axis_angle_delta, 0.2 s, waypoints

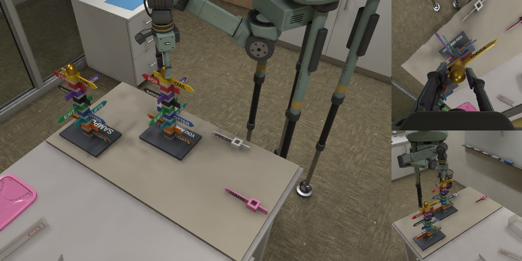R 649 80 1095, 0 0 -100, 13 99 0, 41. Base. Camera 969 994 1802, -29 -63 -72, -91 42 0

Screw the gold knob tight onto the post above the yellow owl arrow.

position: 0.0 0.0 0.0; rotation: 0.00 0.00 1.00 30.2
base: 0.0 0.0 0.0
